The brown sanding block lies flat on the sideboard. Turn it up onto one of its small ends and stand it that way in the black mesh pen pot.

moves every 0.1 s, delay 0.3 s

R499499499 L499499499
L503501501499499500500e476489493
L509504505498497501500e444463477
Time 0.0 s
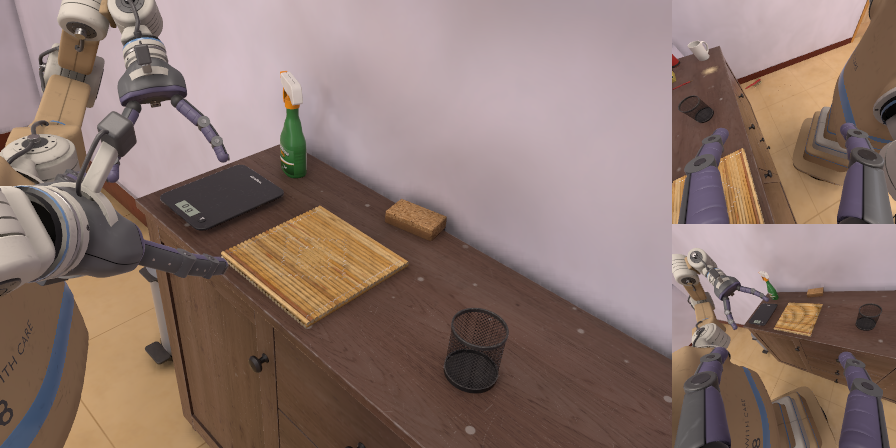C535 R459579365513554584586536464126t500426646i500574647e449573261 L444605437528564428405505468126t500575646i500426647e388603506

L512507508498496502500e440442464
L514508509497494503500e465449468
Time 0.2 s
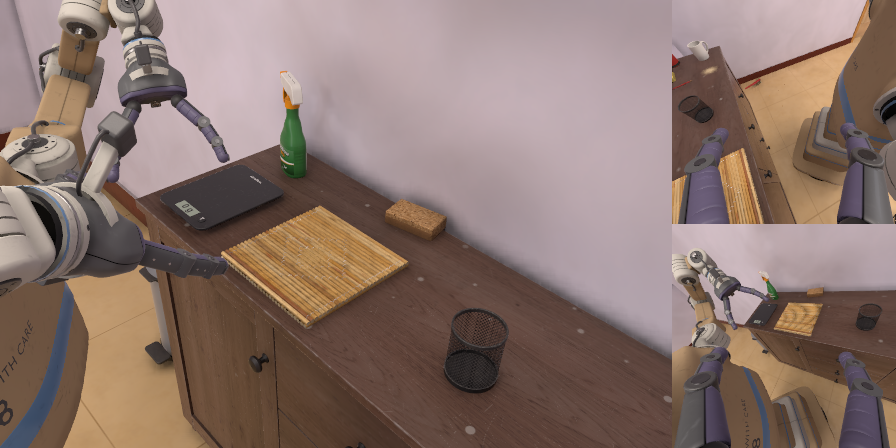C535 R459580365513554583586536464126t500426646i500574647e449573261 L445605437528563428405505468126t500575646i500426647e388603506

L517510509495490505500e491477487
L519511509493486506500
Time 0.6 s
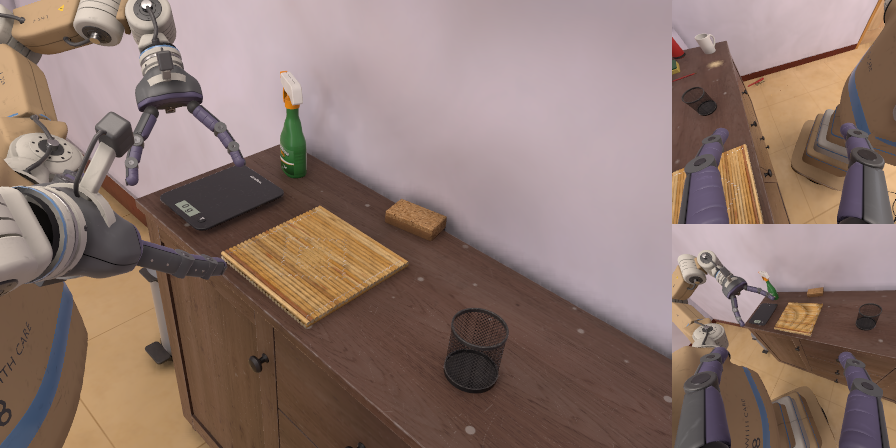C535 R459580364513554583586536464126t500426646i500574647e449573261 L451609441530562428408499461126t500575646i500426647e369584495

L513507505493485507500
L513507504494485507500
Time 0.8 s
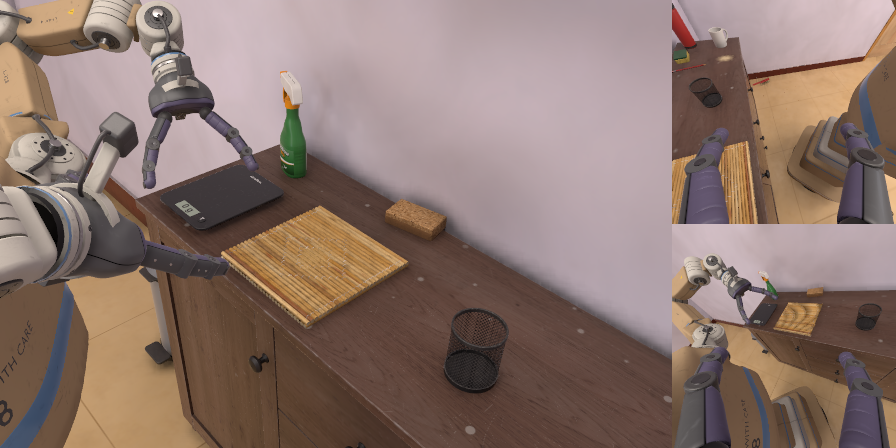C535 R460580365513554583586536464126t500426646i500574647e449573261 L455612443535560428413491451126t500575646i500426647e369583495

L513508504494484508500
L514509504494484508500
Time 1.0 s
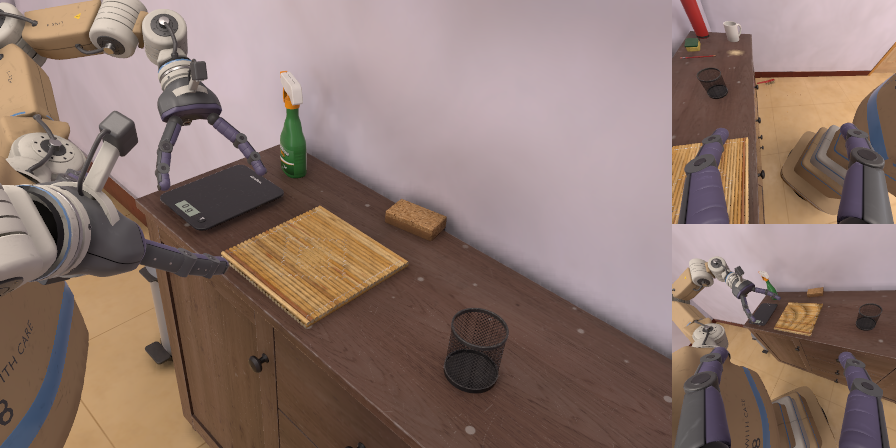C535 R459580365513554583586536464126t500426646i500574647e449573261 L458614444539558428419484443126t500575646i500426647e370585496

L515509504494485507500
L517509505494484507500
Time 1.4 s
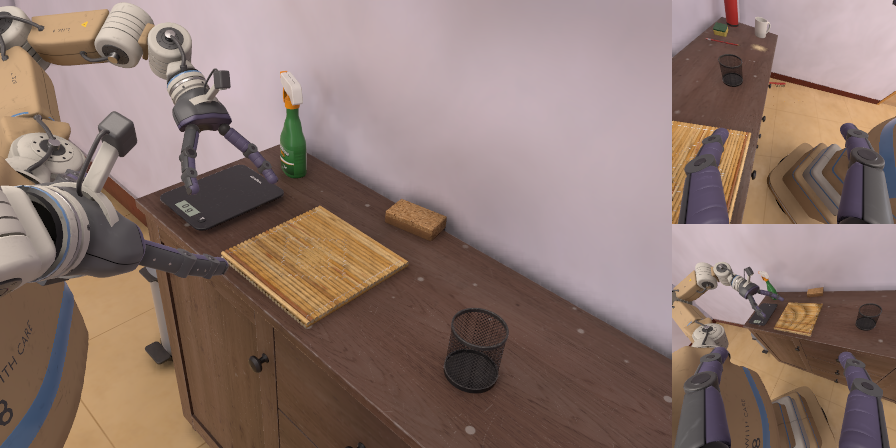C535 R459580365513554583586536464126t500426646i500574647e449573261 L465618447548556433437469429126t500575646i500426647e371586497

L522512507496484507500
L525514508496483507500
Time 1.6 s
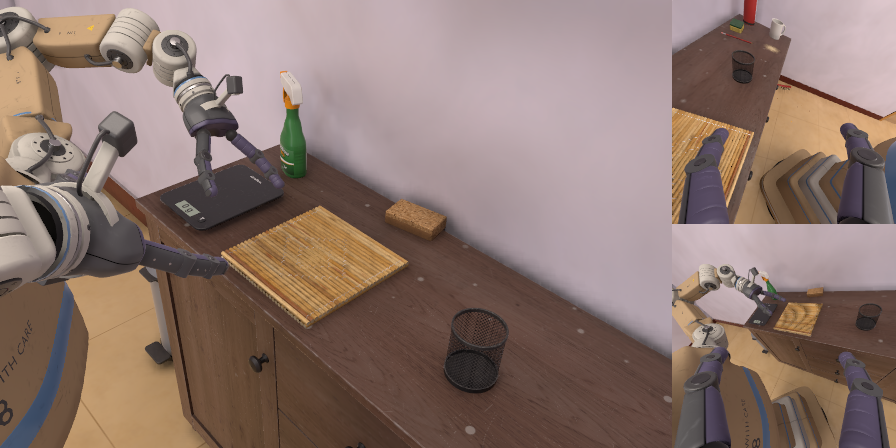C535 R459580365513554583586536464126t500426646i500574647e449573261 L470620448553556436448462423126t500575646i500426647e373587498

L528515509497483506500
L532516512498483505500
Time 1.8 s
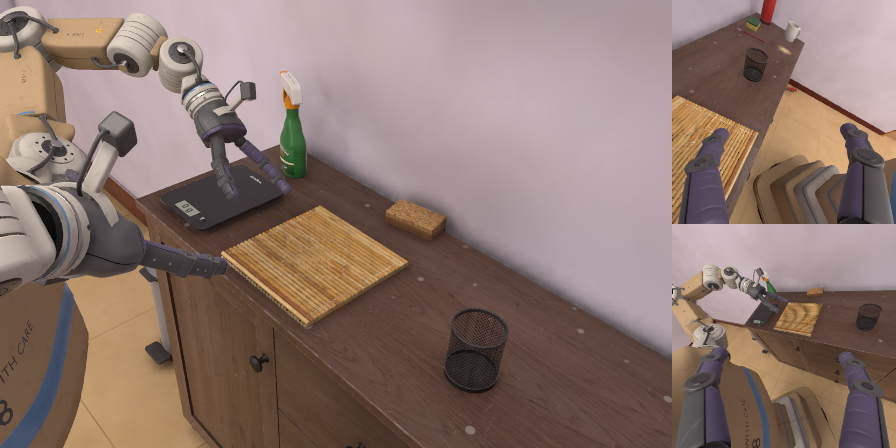C535 R459580365513554583586536464126t500426646i500574647e449573261 L474623450557557440459456420126t500575646i500426647e376587499

L536519515498482505500
L538520517500483504500
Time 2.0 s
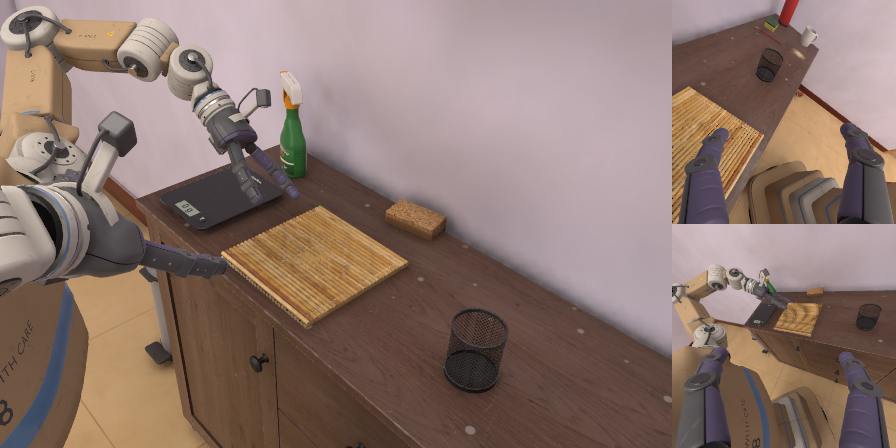C535 R459580365513554583586536464126t500426646i500574647e449573261 L480627452560559446472452417126t500575646i500426647e380587501

L539520520502484502500
L540519523503485501500
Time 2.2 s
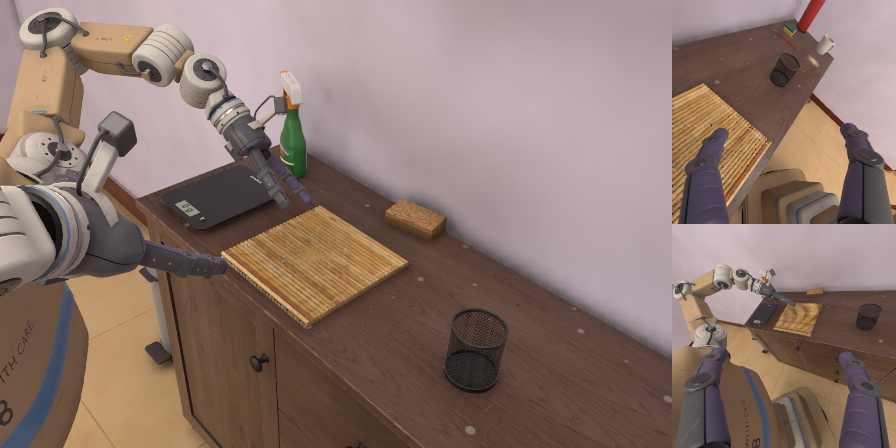C535 R459580365513554583586536464126t500426646i500574647e449573261 L488631455564560453485450415126t500575646i500426647e386588503

L539518525504486500500
L537518529505486500500
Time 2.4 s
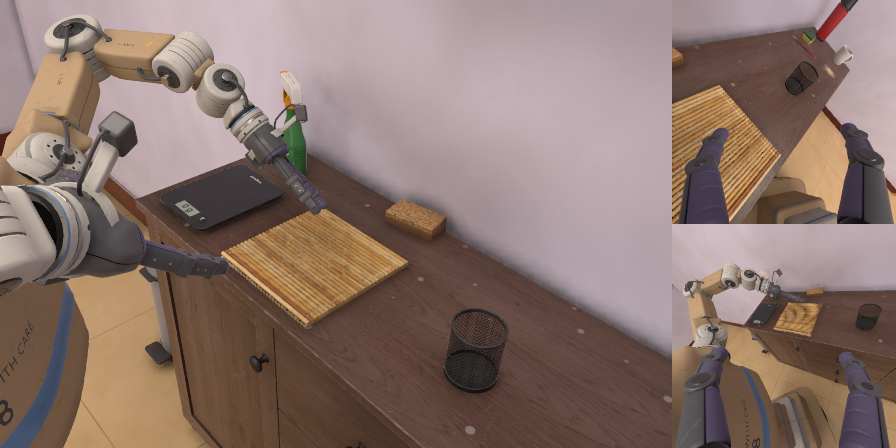C535 R459580365513554583586536464126t500426646i500574647e449573261 L497636459568562461497449414126t500575646i500426647e394591505

L535518531506486501500
L533517531507486502500
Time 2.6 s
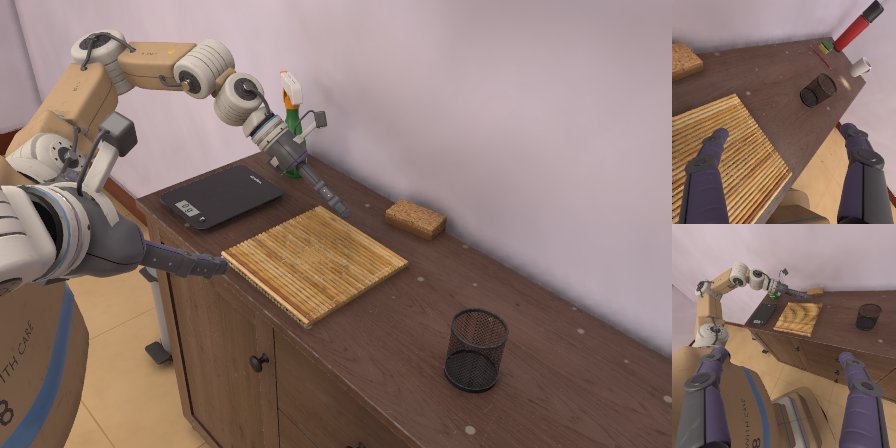C535 R459579365513554583586536464126t500426646i500574647e449573261 L506640465571564469506451413126t500575646i500426647e403597506

L531515531508485502500e537520486
L528512531508484503500e533506487
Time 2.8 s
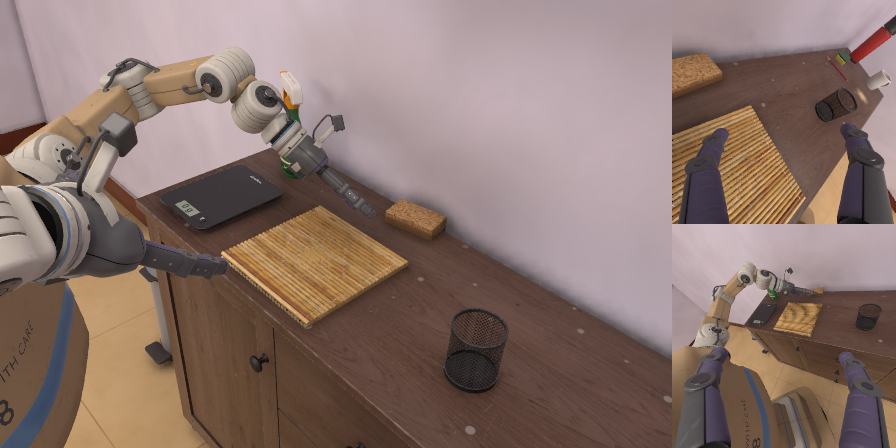C535 R459579365513554583586536464126t500426646i500574647e449573261 L514644472573565478515453413126t500575646i500426647e412610507

L525510530508484505500e532499487
L521508527507484507500e535495484
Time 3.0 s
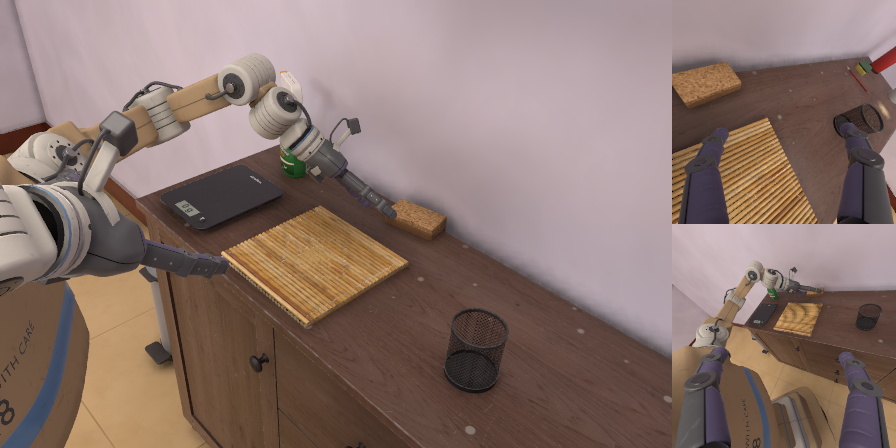C535 R459580365513554583586536464126t500426646i500574647e449573261 L521649479573567489525458413126t500575646i500426647e422620504

L516505523507485507500e533492483
R498499499 L513504519506485508500e532490482
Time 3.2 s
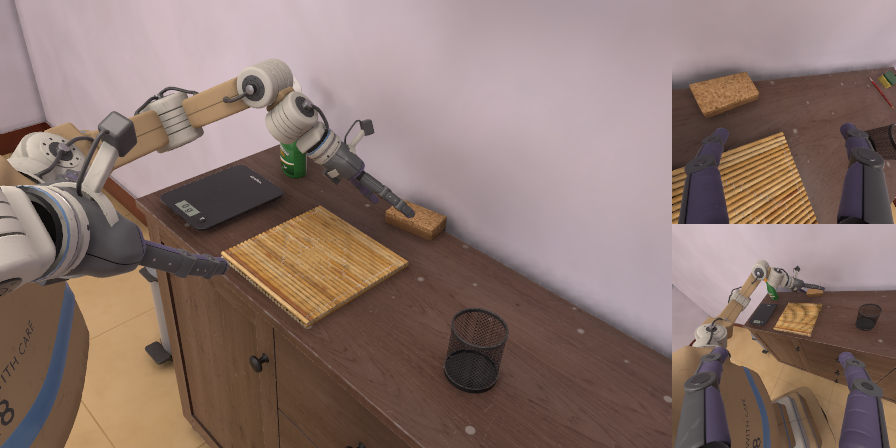C535 R459580364513554583586536464126t500426646i500574647e449573261 L527652486572569501536463415126t500575646i500426647e428621501

L511503517505485508500e532487480
L510503516505485509500e533484476
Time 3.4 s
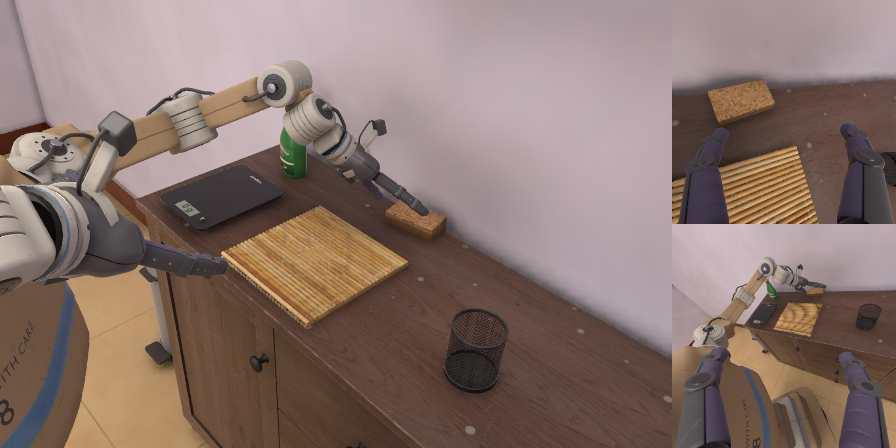C535 R459579365513554583586536464126t500426646i500574647e449573261 L532654492567573512548469418126t500575646i500426647e435620498

L509502515505486509500e533483472
L509503515505487508500e530483471
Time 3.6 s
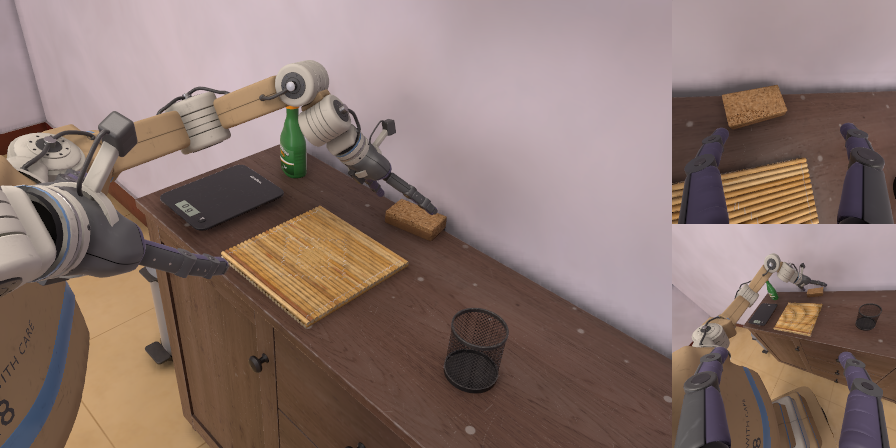C535 R459579365513554583586536464126t500426646i500574647e449573261 L534656497561577521558475423126t500575646i500426647e441618495

L508504515504488507500e527487471
L507504514503491506500
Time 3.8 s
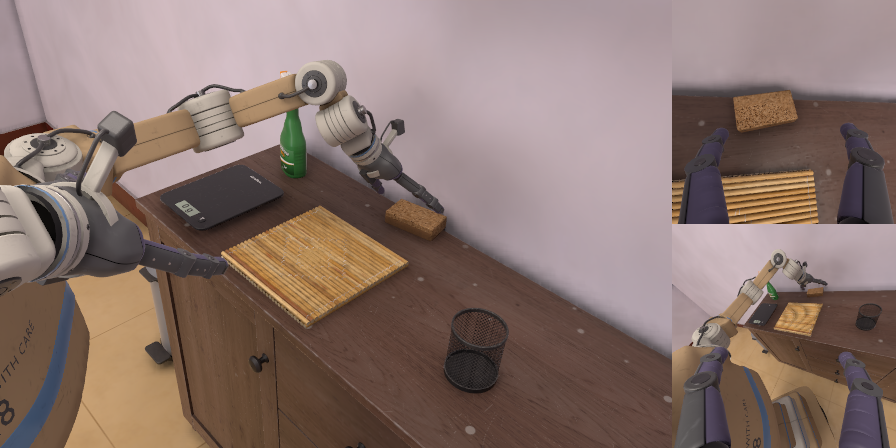C535 R459579365513554583586536464126t500426646i500574647e449573261 L537657501553580530568482429126t500575646i500426647e448615490

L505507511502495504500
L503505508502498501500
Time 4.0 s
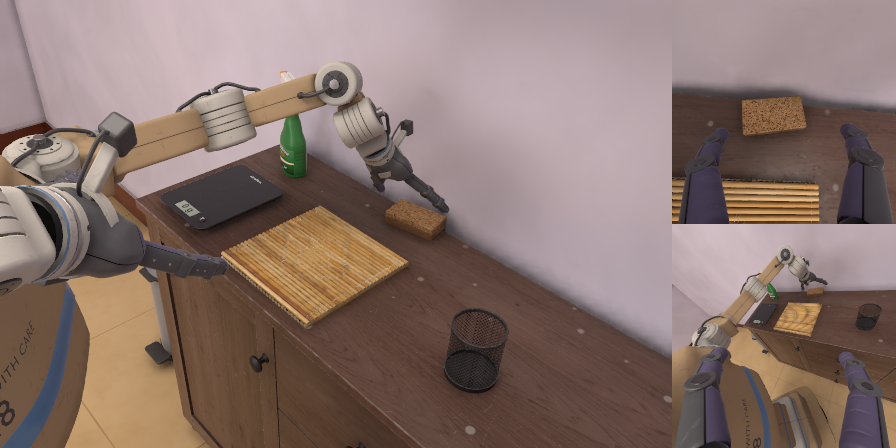C535 R459580364513554583586536464126t500426646i500574647e449573261 L539659504545582536575488435126t500575646i500426647e454612485

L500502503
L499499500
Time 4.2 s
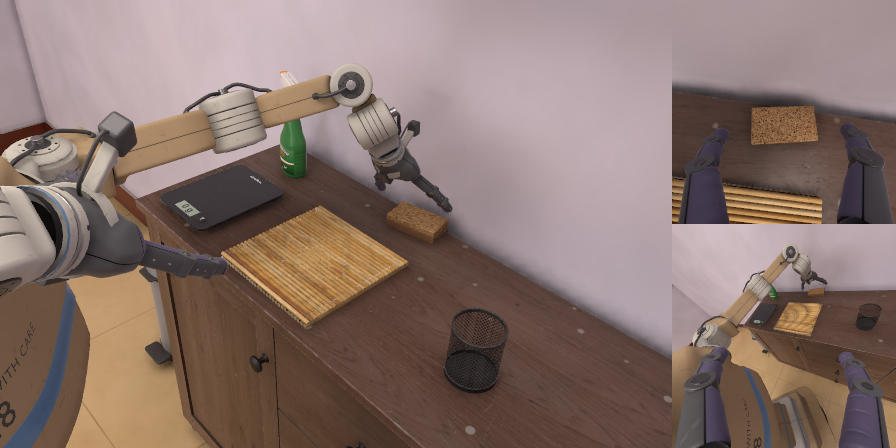C535 R459580364513554583586536464126t500426646i500574647e449573261 L540661507538583540579492440126t500575646i500426647e459609479

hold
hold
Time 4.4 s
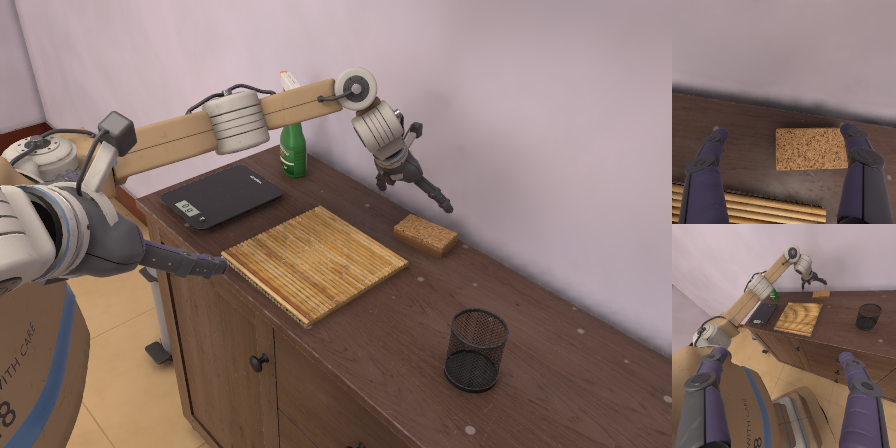C535 R459579365513554583586536464126t500426646i500574647e449573261 L541662509538583541580493440126t500575646i500426647e461609477

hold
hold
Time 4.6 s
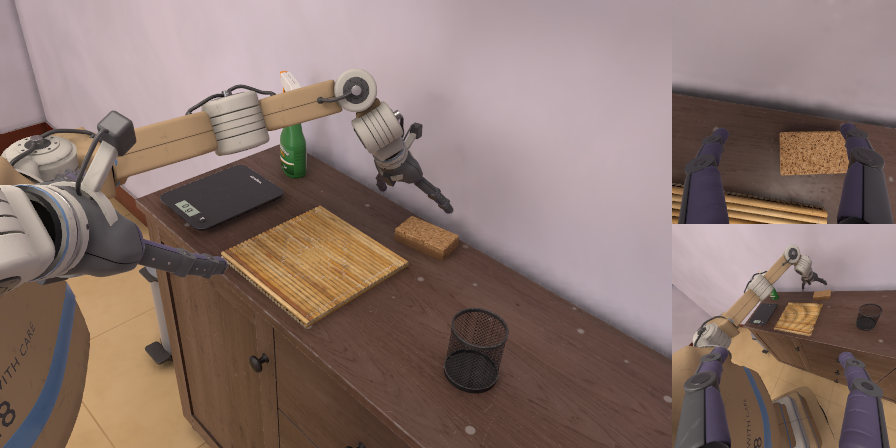C535 R459579365513554583586536464126t500426646i500574647e449573261 L541662509538583541580493440126t500575646i500426647e461609477

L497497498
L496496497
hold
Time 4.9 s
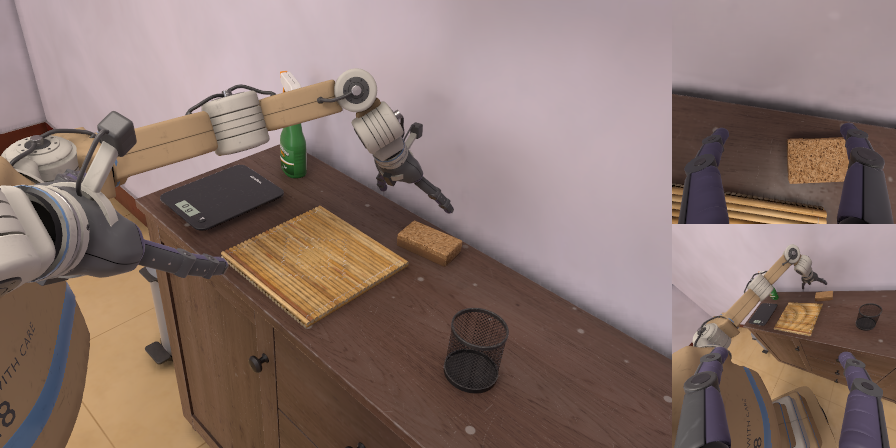C535 R459579365513554583586536464126t500426646i500574647e449573261 L541662509538583541580493440126t500575646i500426647e461609477

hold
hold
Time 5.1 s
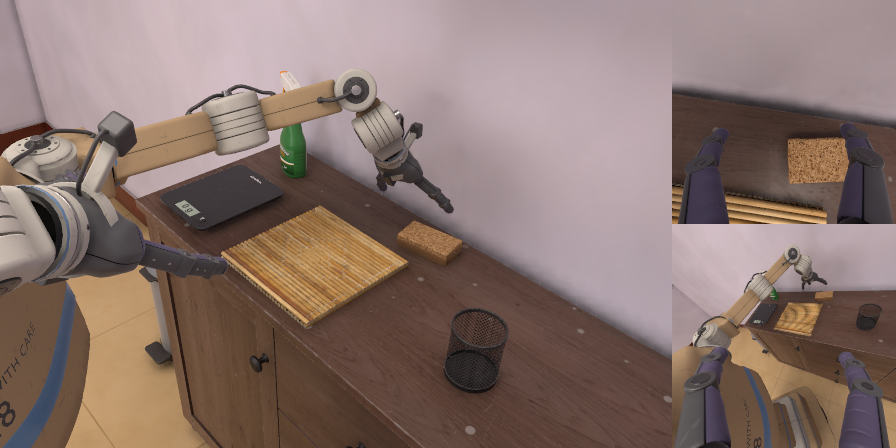C535 R459579365513554583586536464126t500426646i500574647e449573261 L541662509538583541580493440126t500575646i500426647e460609477

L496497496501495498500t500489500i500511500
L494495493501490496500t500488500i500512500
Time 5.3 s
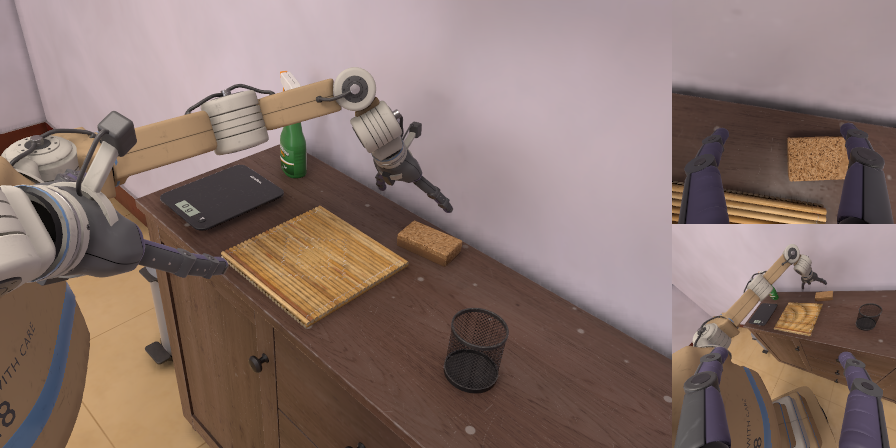C535 R459579365513554583586536464126t500426646i500574647e449573261 L540662509538583541580493440126t500575646i500426647e460609478

L493494493501487494500t500489500i500511500
L493495493501485494500t500493499i500510499
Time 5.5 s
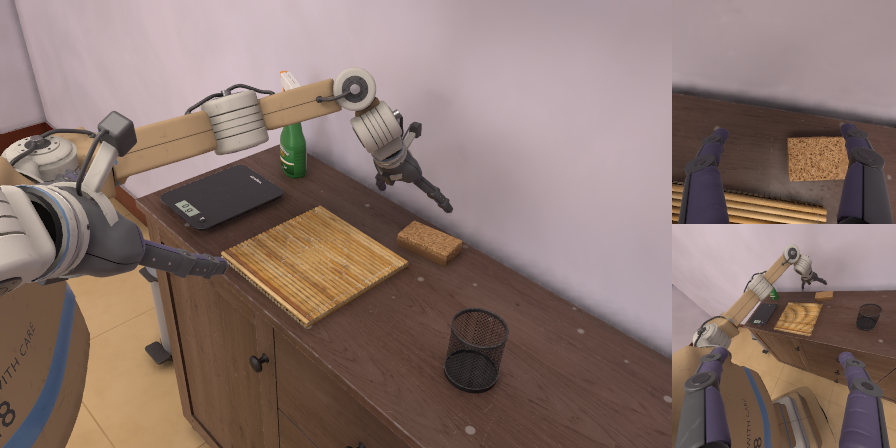C535 R459579365513554583586536464126t500426646i500574647e449573261 L540662509538583542580493441126t500574646i500426647e460609478

L493494494500484493500t500494500i500511500
L494494494498485492500t500495500i500511500
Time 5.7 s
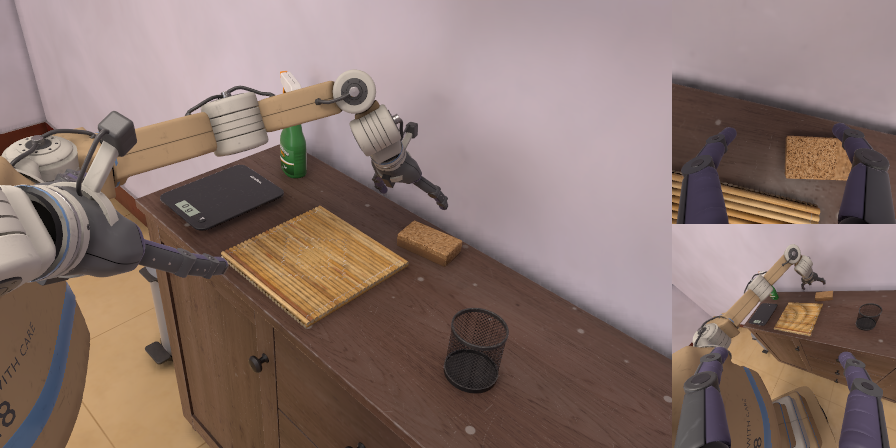C535 R459579365513554583586536464126t500426646i500574647e449573261 L539661507537581546585490448110t500564646i500437647e460610478

L494494494497486491500t500494500i500505500e502496498
L495494493496488491500t500493500i500504500e500483498
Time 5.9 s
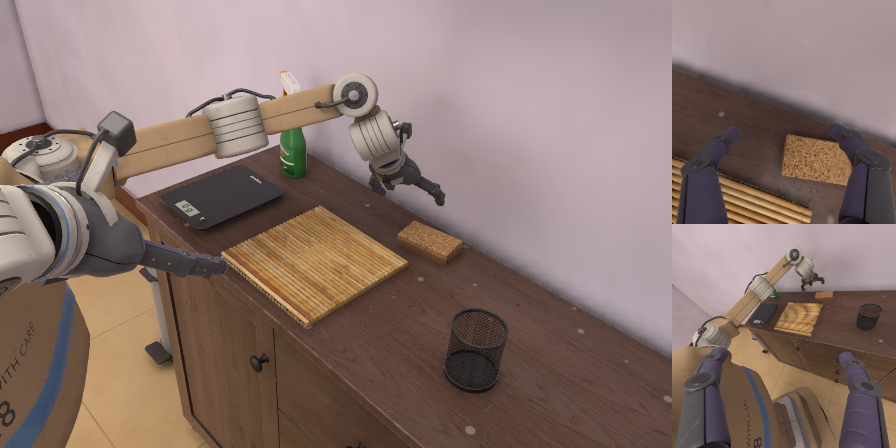C535 R459579365513554583586536464126t500426646i500574647e449573261 L538660506535579550590486458100t500559646i500443647e460611477

L493493495495488492500t500499500i500504500e499477498
L492494496493487492500t500494501i500518499e499479499
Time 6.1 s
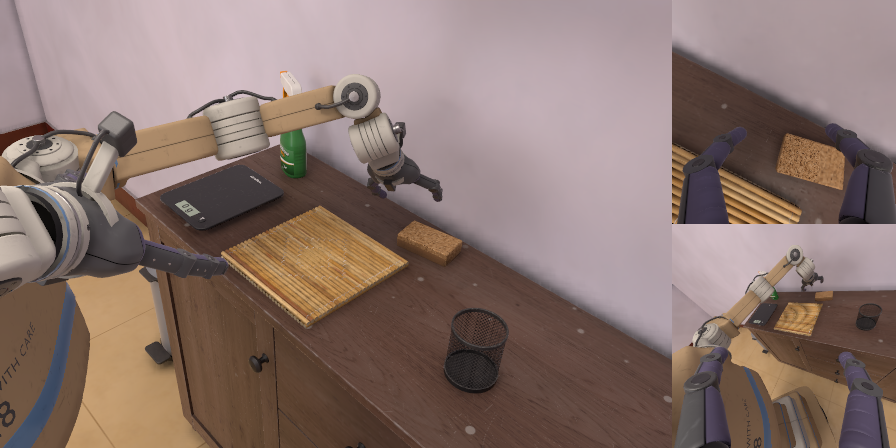C535 R459579365513554583586536464126t500426646i500574647e449573261 L537659505535577553593480469090t500556646i500449647e461611477

L492495496492487491500t500498500i500501500e498486502
L493494496490487491500i500498500e497488502
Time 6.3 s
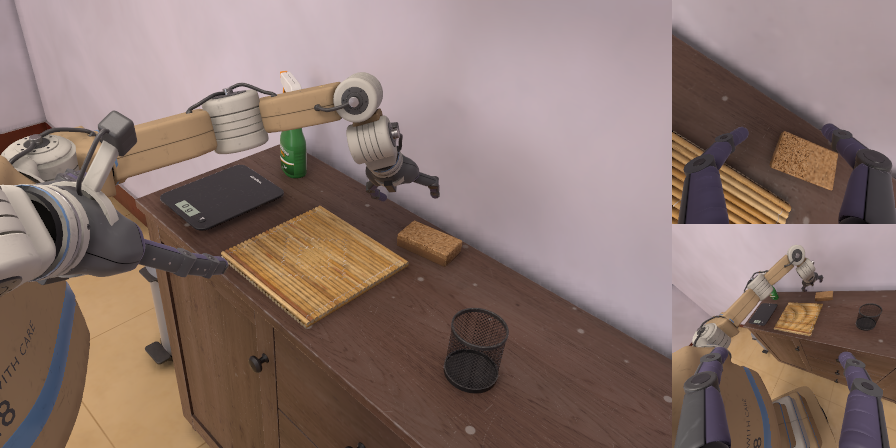C535 R459579365513554583586536464126t500426646i500574647e449573261 L536658504536577554593472477085t500552646i500450647e461608477

L494495495489488491500t500499499i500492500e496493504
L495495495488488491500e497493504
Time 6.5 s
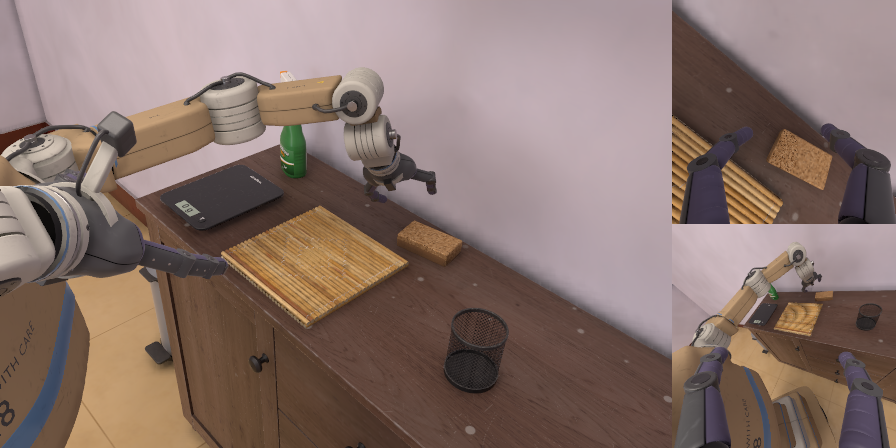C535 R459579364513554583586536464126t500426646i500574647e449573261 L535657503535577553593466488074t500550647i500459646e460604478

L495496496487489492500e495494505
L496496497487490493500e494496505
